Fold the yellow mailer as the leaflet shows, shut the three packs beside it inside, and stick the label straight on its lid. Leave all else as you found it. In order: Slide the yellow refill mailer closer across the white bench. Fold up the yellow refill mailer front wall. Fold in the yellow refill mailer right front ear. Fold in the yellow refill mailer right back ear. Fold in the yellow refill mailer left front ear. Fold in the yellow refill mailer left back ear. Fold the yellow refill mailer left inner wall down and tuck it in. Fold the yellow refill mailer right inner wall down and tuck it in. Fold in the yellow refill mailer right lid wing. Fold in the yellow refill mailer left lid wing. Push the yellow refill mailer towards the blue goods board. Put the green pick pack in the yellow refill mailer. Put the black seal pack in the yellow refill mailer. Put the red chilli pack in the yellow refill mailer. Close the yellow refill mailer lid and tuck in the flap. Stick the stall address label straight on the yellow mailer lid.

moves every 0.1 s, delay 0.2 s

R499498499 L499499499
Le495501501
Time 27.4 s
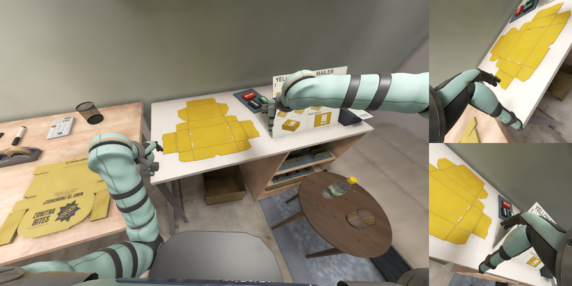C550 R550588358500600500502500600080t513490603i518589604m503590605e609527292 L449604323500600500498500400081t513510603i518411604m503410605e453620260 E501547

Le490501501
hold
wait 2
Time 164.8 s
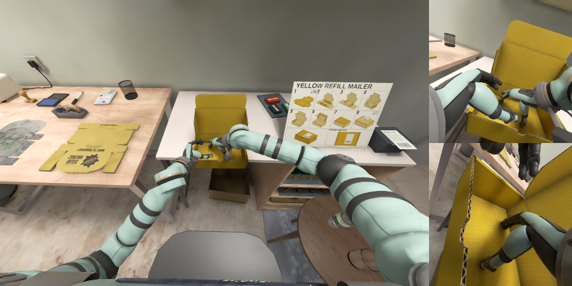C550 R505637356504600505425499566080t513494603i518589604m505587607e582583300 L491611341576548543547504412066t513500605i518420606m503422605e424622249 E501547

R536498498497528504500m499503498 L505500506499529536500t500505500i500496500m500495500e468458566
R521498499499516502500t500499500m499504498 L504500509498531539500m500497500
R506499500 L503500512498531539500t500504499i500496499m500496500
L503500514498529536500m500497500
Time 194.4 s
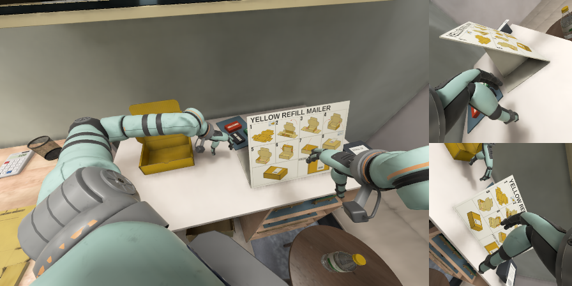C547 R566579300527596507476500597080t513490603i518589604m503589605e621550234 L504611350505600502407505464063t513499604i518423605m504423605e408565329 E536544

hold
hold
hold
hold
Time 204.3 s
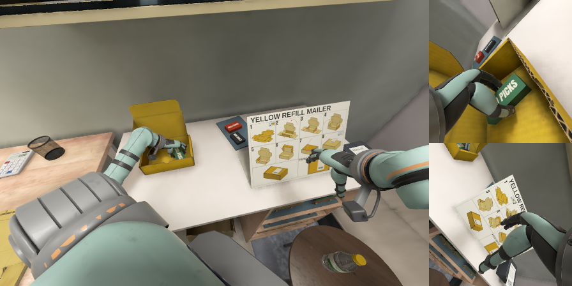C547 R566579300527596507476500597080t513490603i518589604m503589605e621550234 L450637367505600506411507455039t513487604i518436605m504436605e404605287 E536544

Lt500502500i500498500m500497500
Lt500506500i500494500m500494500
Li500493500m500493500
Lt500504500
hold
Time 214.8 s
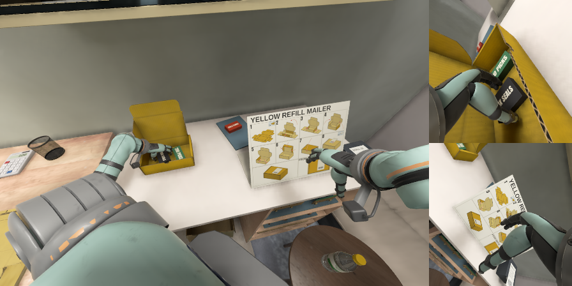C547 R566579300527596507476500597080t513490603i518589604m503589605e621550234 L431634363492598519413502451065t512500604i518422605m503422605e400604275 E536544

L516470489496500498500e487483508
L532483485492499496500e493489511
L548489489489496493500e500493522
L559492495488493491500e506497532
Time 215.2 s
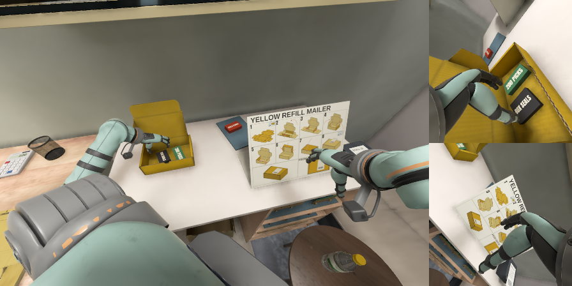C547 R566579300527596507476500597080t513490603i518589604m503589605e621550234 L435618360492598517413502451065t512500604i518422605m503422605e393596278 E536544

L562495502489484491500e513503536
L560496508490475492500e521508537
L558496512493472492500e528512536
L555497515496471492500e536517534
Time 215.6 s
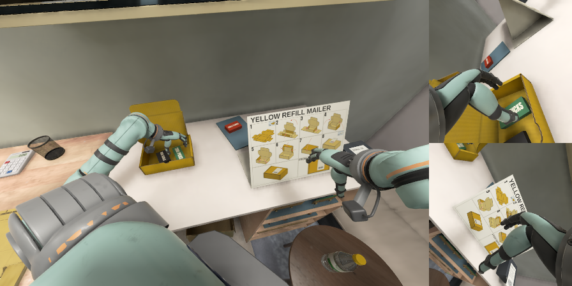C547 R566579300527596507476500597080t513490603i518589604m503589605e621550234 L458615357502600500421502439065t512499604i518422605m503422605e395594291 E536544

L553500523498470492500e545520534
L552501532498470492500e554520533
L549502538498470492500e560517530
L545502541499471493500t500501500i500499500e562513526
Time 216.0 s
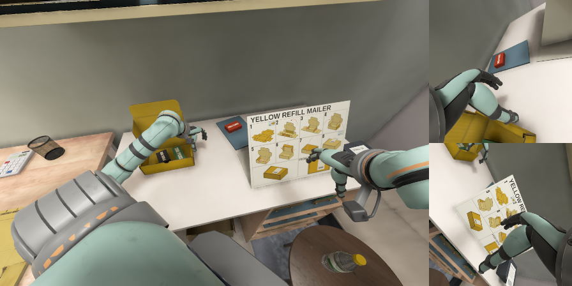C547 R566579300527596507476500597080t513490603i518589604m503589605e621550234 L482615365514599495454502411065t512499604i518422605m503422605e410600306 E536544

L540503541500473494500
L536504539500475493500i500499500m500499500
L531506538501477493500t500501500i500499500
L528508539502479493500t500502500i500498500m500497500
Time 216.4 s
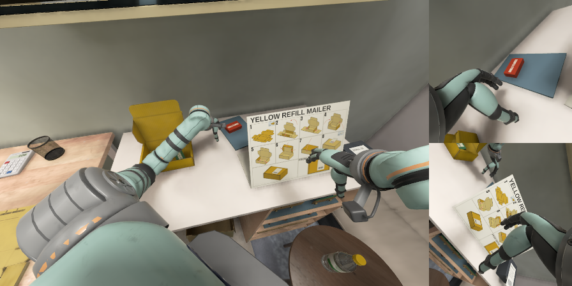C547 R566579300527596507476500597080t513490603i518589604m503589605e620550234 L502617383526597500496502400066t512500604i518422605m503422605e435606318 E536544

L524509540503480494500t500502500i500498500
L522510539503481494500
L521510537503482495500
L518509532503485496500
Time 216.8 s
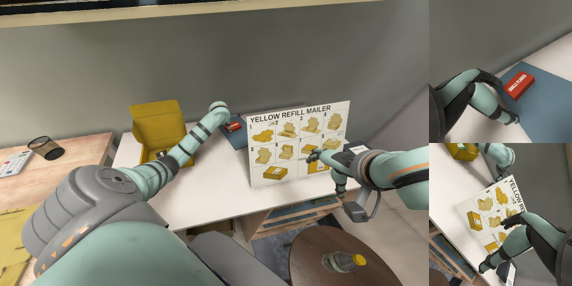C547 R566579300527596507476500597080t513490603i518589604m503589605e620550234 L514620401534593511529501404069t512502604i518420605m503420605e454603324 E536544

L511504518503491497500
L504500505
hold
hold
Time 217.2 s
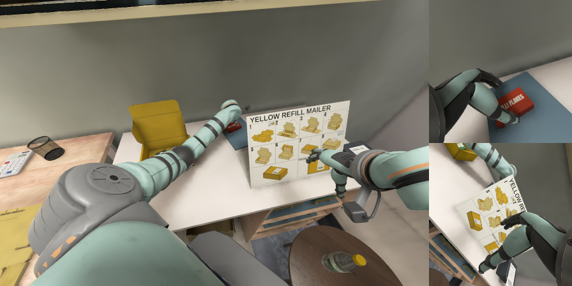C547 R565579299527596507476500597080t513490603i518589604m503589605e620550233 L521624414536591521548501413071t512502604i518419605m503419605e467597329 E536544

L500508498i500499500e499498502
L501516498t500498500i499500500
L500517499t500499500i500501500m500501500
L500516499t500498500i500502500m500502500
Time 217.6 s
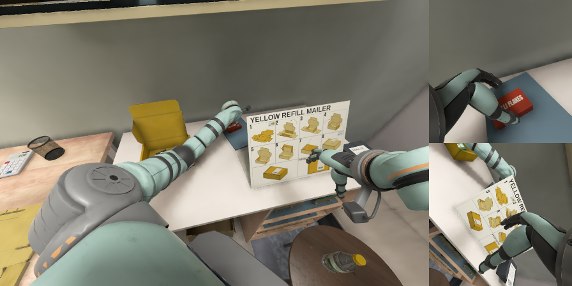C547 R566579299527596507476500597080t513490603i518589604m503589605e620550234 L522626415537590522549502413071t512502604i518419605m503419605e467597329 E536544

L500513498t500496500
L499510498t500491501i500504501m500503500
L499505499t501500500i500501500m500501500
Lt500502500
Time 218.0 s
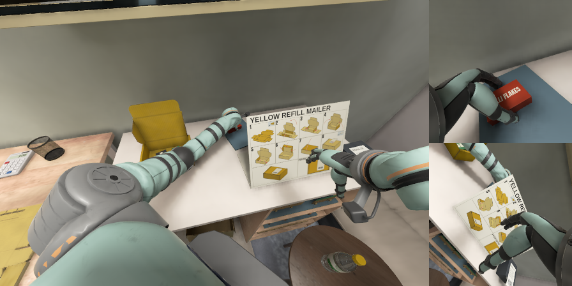C547 R566579299527596507476500597080t513490603i518589604m503589605e620550233 L522634414536590522549502413067t512500604i518421605m503421605e467598328 E536544

hold
Lt500498500i500501500m500503500
Lt500496500i500504500m500505500
Lm500505500
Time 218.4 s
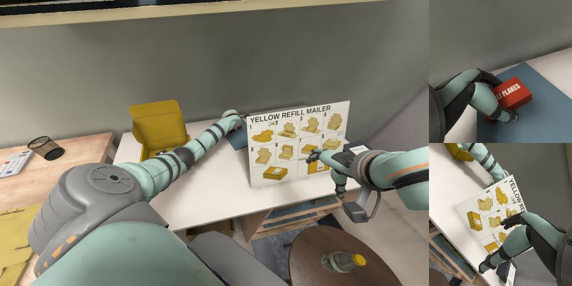C547 R566579299527596507476500597080t513490603i518589604m503589605e620550234 L522636415536590522549502413065t513499605i518422606m503422605e467598328 E536544

Lt500496500i500504500m500505500
Lt500496500i500504500m500505500
Lt500496500i500504500m500505500
Lt500496500i500504500m501500500
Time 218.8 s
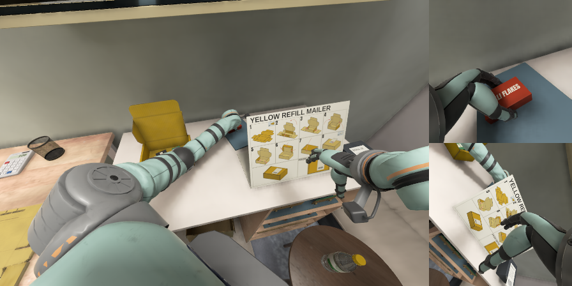C547 R566579299527596507476500597080t513490603i518589604m503589605e620550234 L522635415536590522549502413055t513494605i518426606m503427605e467598328 E536544

Lt500501500i500504500m500499500
Lt500499500i500501500m500501500
Lt500494500i500503500m500503500
Lt500489499i500505499m500505499
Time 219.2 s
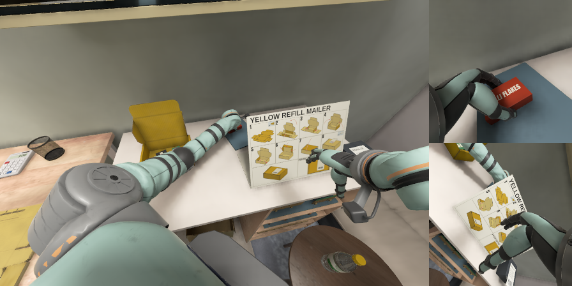C547 R566579299527596507476500597080t513490603i518589604m503589605e620550234 L522635415536590522549502413053t513494605i518429606m504428605e467598328 E536544

Lt500488499i500506499
Lt501488499i500507499m500505499
Li500507500m500505499
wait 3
L500495499
L500491499
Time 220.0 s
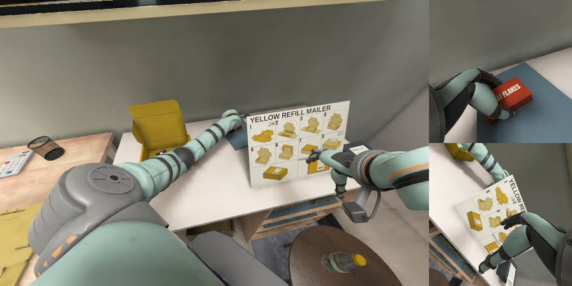C547 R566579299527596507476500597080t513490603i518589604m503589605e620550234 L522635415536590522549502413049t513492604i518430605m503430605e467598328 E536544

L499486498
L499481498
L500476499
L500476499
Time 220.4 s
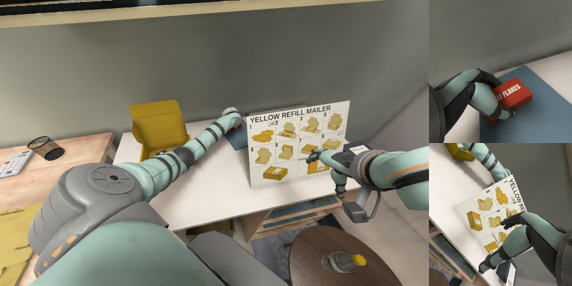C547 R566579299527596507476500597080t513490603i518589604m503589605e620550233 L522632414536590522549502413049t513492604i518430605m503430605e467598328 E536544

L499484499
hold
hold
L500498498
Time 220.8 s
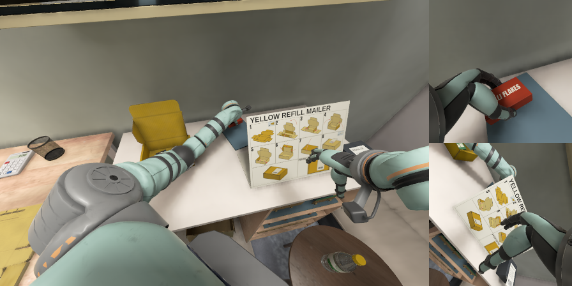C547 R566579299527596507476500597080t513490603i518589604m503589605e620550234 L522624415537590522549502413049t513492604i518430605m503430605e467597329 E536544

hold
L499496496500502500500
L494485485500508500500
L488475471500515500500e470513493
L484475462500521500500
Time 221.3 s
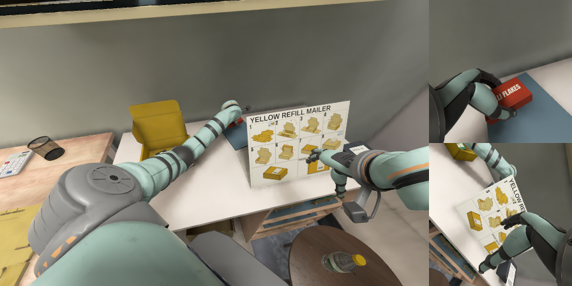C547 R565579299527596507476500597080t513490603i518589604m503589605e620550233 L522623413537590521546502411049t513492604i518430605m503430605e467597328 E536544

L483480457499524500500
L483486453499526500500
L484490450499528500500
L484492447499529500500
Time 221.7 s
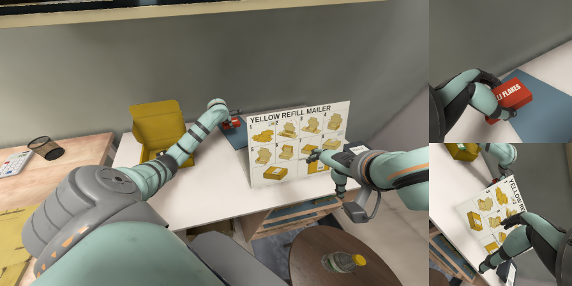C547 R566579299527596507476500597080t513490603i518589604m503589605e621550234 L515614396542591509516502401049t513492604i518430605m503430605e452604324 E536544

L483492445500530500500
L483493445500531500500
L484494446499530500500
L485494449498528500500
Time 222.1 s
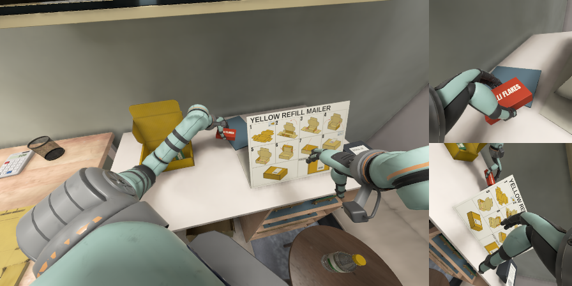C547 R566579300527596507476500597080t513490603i518589604m503589605e621550234 L508611373541591491473503404049t513492604i518430605m503430605e432606316 E536544

L487494456499525500500
L493496474499515500500
L498498490
hold
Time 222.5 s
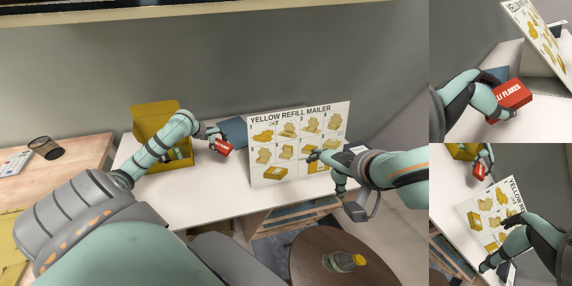C547 R566579300527596507476500597080t513490603i518589604m503589605e621550234 L502610353534591477439502421049t513492604i518430605m503430605e417603310 E536544

hold
L500498499
B500501507
B499502519
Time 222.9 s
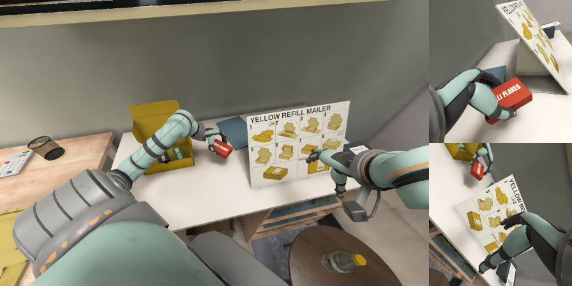C547 R566579300527596507476500597080t513490603i518589604m503589605e621550234 L502610352534591475438501422049t513492604i518430605m503430605e416602310 E536544

B498502532
B498503544
B497505554
B497505563
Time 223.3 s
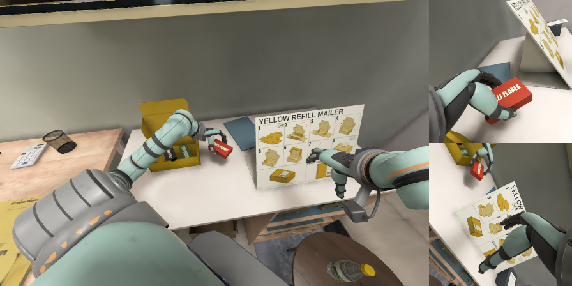C547 R566579300527596507476500597080t513490603i518589604m503589605e621550232 L502609352534591475438501422049t513492604i518430605m503430605e417602311 E536544

B496505569
B496506573
B496506574
B496506573
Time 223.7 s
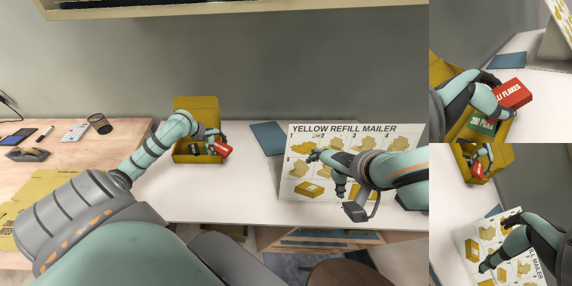C547 R566579300527596507476500597080t513490603i518589604m503589605e621550230 L502610352534591475438501422049t513492604i518430605m503430605e418602312 E536544

B496506569
B497505562
B497504554
B498504544
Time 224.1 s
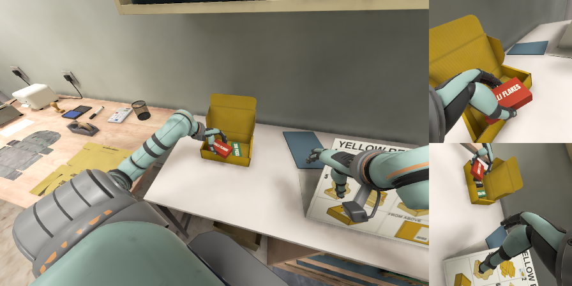C547 R566579300527596507476500597080t513490603i518589604m503589605e621550231 L502610352534591475438501422049t513492604i518430605m503430605e418602311 E536544

B499503532
B499502519
hold
hold
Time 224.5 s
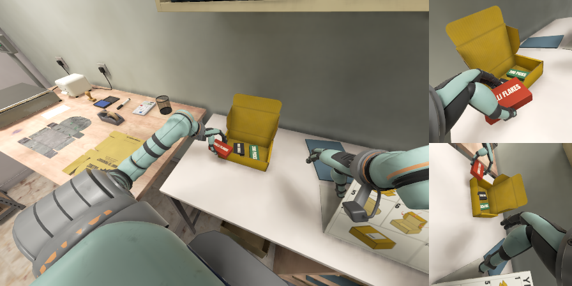C547 R566579300527596507476500597080t513490603i518589604m503589605e621550233 L502610352534591475438501422049t513492604i518430605m503430605e417602310 E536544

hold
hold
hold
hold
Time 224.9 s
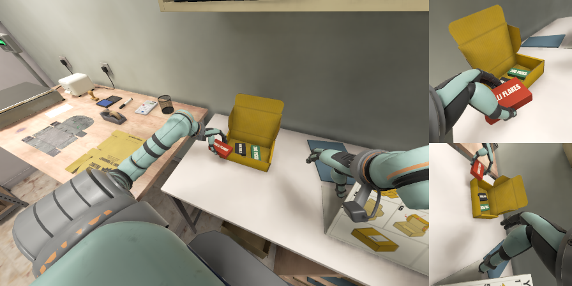C547 R566579300527596507476500597080t513490603i518589604m503589605e621550234 L502609352534591475438501422049t513492604i518430605m503430605e416602310 E536544

E496500
E478501
E447502
E413503
E387504
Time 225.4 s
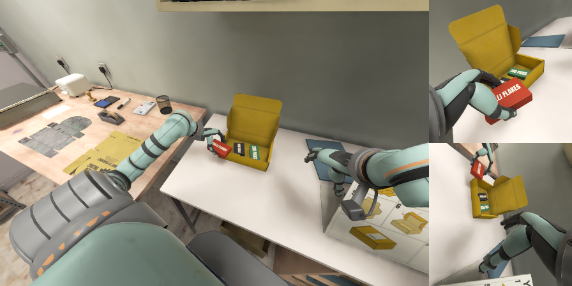C547 R564579301527596507474500596080t513490603i518589604m503589605e621550237 L499609352535591476440501420049t513492604i518430605m503430605e414602308 E535544

E374505
E378505
E397504
E430503
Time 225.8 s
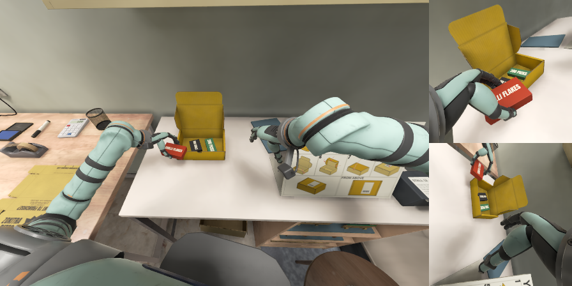C549 R530579322521596518436500577080t513490603i518589604m503589605e608549287 L449609341542591492479501402049t513492604i518430605m503430605e391602265 E510545

hold
hold
hold
hold
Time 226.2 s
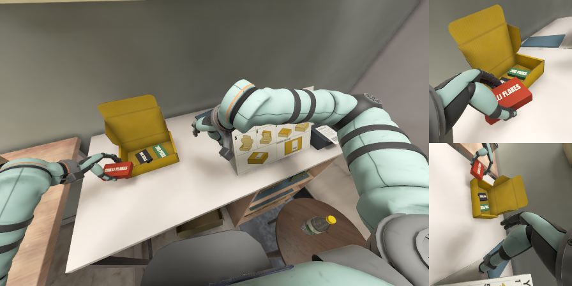C550 R496578327513596524413500549080t513490603i518589604m503589605e582549322 L414609316542591508515501401049t513492604i518430605m503430605e386602224 E489546

hold
hold
L503499502
L511501519500501500500
L520503537500502500500
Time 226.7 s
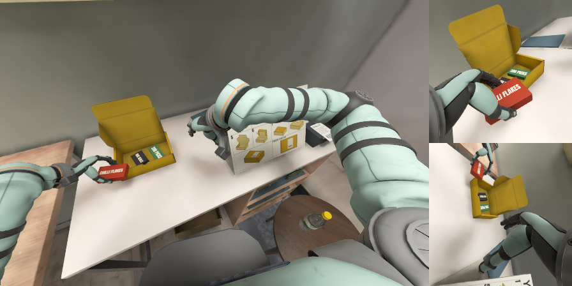C550 R495578327513596524412500547080t513490603i518589604m503589605e580549324 L413609315541591508517501401049t513492604i518430605m503430605e387602222 E488546

L525505548500503500500e516507551
L524507553501503500500
L516512556
L507517553
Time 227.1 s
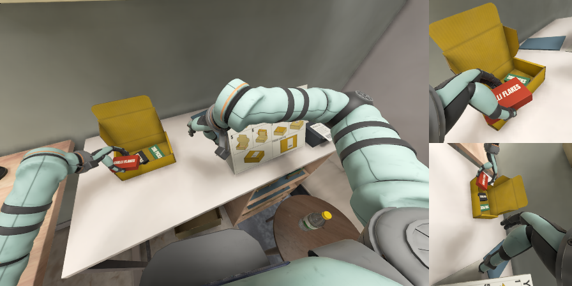C550 R495578327513596524412500547080t513490603i518589604m503589605e580549324 L420611329542591507514501401049t513492604i518430605m503430605e390604238 E488546

L502523535
R498501500499501501500 L500527515
R487512508494508507500 L499524504
R475524517488516513500t500501500i500499501m500499500 L499520500
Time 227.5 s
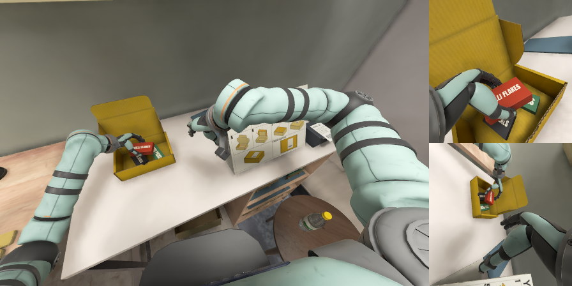C550 R494578327513596524412500547080t513490603i518589604m503589605e580549323 L424620349542590506512501401049t513492604i518430605m503430605e398604254 E488546

R467533523484522518500 L500515499
R463537526482525520500t500502501i500497501m500497500 L500510500t500491500i499505500m500504500
R462537528482525521500m500498500 Lt500497500i500502500m500501500
R462536529484524520500 L501496498t500501500i500499500m500499500
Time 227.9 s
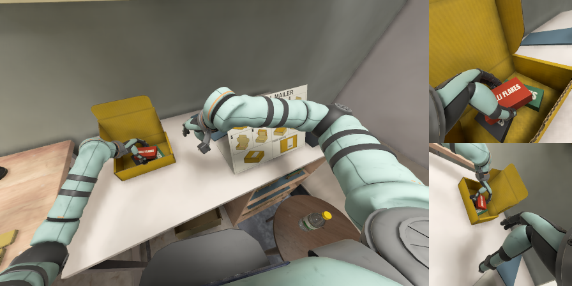C550 R484588333500600507424495565080t513491604i518589604m503589605e575560324 L423629351542590507512502401049t513492604i518430605m503430605e401607253 E488546

R465532528487521517500 L501480497t500501500m500499500e498497504
R469527527490516514500i500501500 L501465497e494493507
R476521526494510509500 L502463496t500501500i500499500m500499500
R482515524498505504500t500499500i500501500m500501500 L503469495500500501500t500503500i500497500m500497500
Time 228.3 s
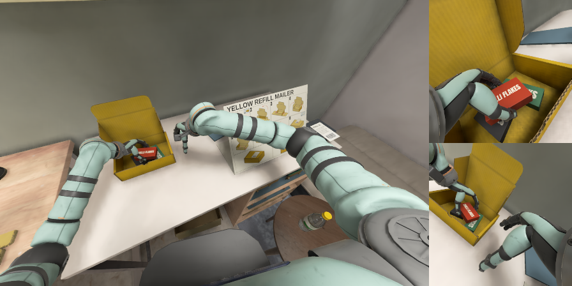C550 R467604345471595487453498588080t513492604i518586605m503587605e564577320 L424627351542590507513502401053t513494605i518429605m503429605e401606253 E488546

R485511522 L504476495501501504500t500502500
R487509520t500498499i500501499m500502500 L504482494502501507500t500499500i500501500m501500500
R489507518i500502499m500502500 L505485492503501510500i500501500m500501500
R490506517 L507487491504502512500i500502500m500503500
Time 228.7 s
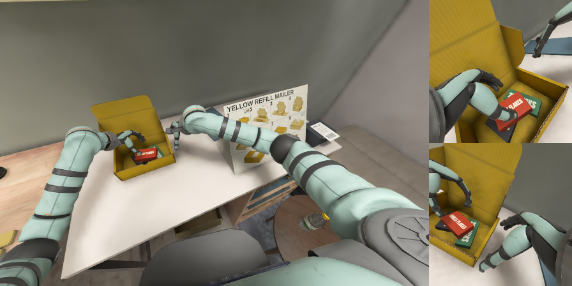C550 R458612356463591484461501592080t513491604i518587605m503587605e554580319 L424614349539592508512503401056t513495605i518427605m503427605e398603255 E488546

R491505516 L508488491505502514500t500498500m500501500
R493504513 L508489491505502516500t500494500i500504500m500502500
R496502507 L507491491506502517500t500496500i500504500m500504500
L507491491507502517500t500496500i500505500m500505500
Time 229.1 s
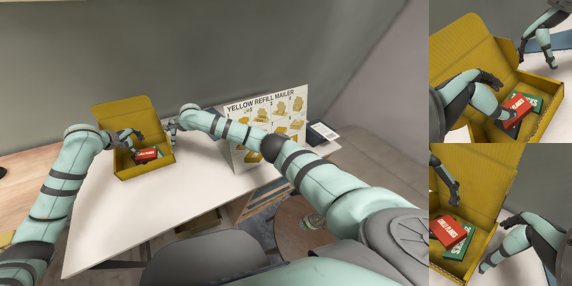C550 R452615364463591484461500592080t513490603i518586605m503589605e546579319 L426609346523597513509511401053t513494605i518428605m504428605e396602255 E488546

L507489491506502515500t500496500i500505500m500505500
R502498499 L507488492506501514500t500496500i500505500m500505500
L505486494506501511500t500496500i500505500m500505500
L504483495506501508500t500496500i500504500m500505500
